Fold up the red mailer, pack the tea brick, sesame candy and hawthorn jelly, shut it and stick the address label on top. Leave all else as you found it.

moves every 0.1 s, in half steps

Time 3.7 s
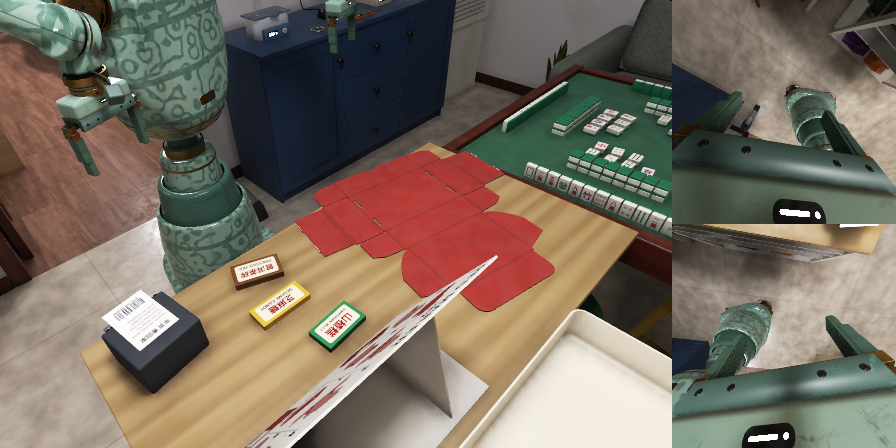C540 R394605424500600500457500410110e329519428 L499612583501600500456500410110e471569649

hold
B501501499
B504503496
L500500500 B508507491
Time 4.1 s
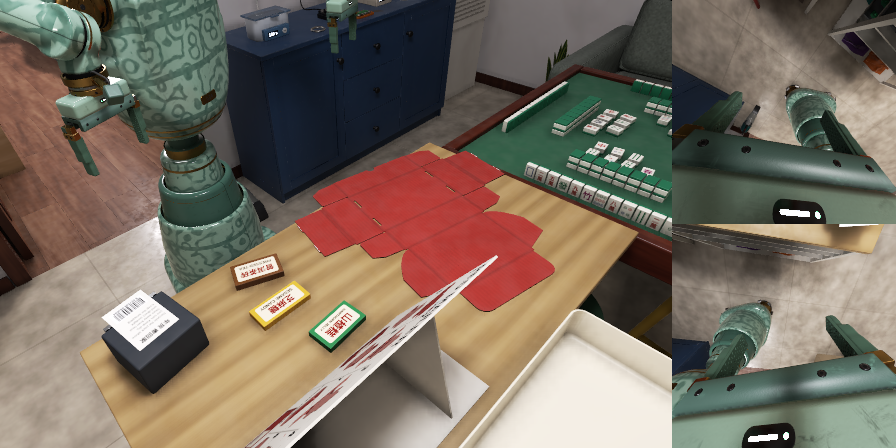C540 R394605424500600500456500410110e330519429 L501612582501600500456500410110e472569648

R502500501 B513510486
B517513483
B520515480
B523517476
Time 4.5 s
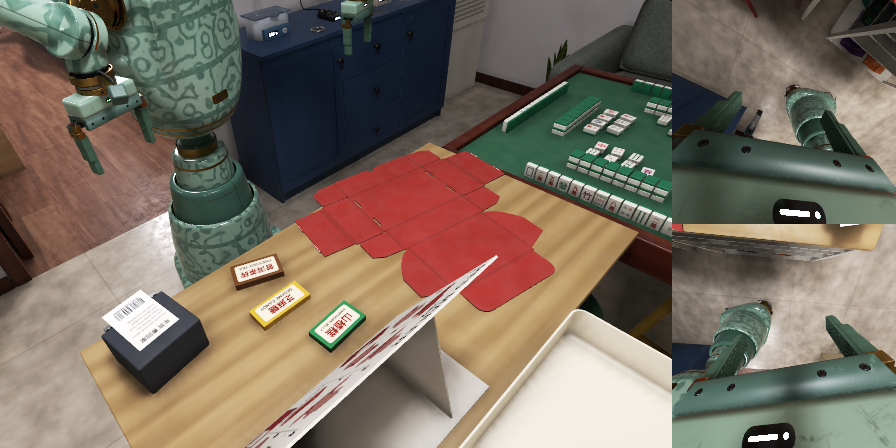C540 R397605425500600500451500413110e332519433 L512612577501600500451500413110e486569645

B526519473
B528521471
B529523469
B530523468
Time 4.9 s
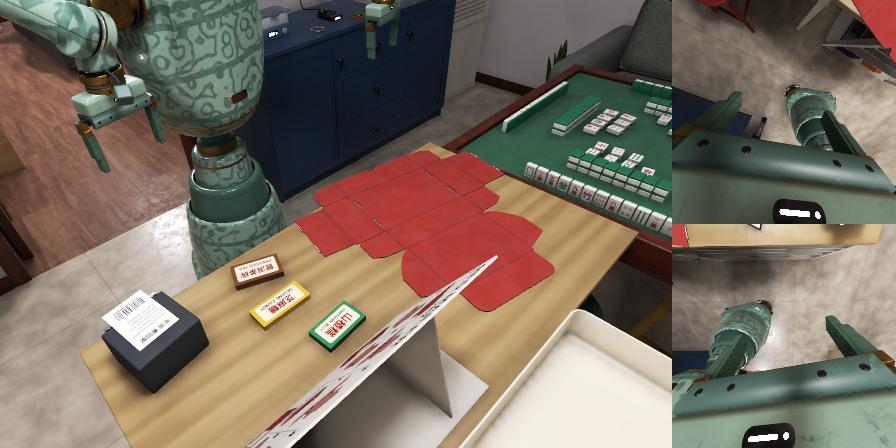C540 R401606426500600500443500418110e337519439 L530612566501600500443500418110e509569637

B531523468
B531523468
B530523469
B528522470
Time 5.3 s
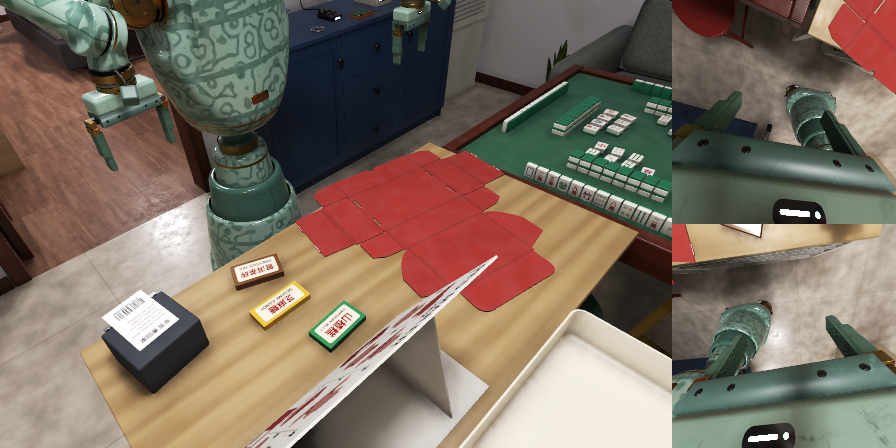C540 R405606426500600501435500424110e343519446 L547612553501600500435500424110e533569626

B526520472
B524518475
B521516478
B518514481
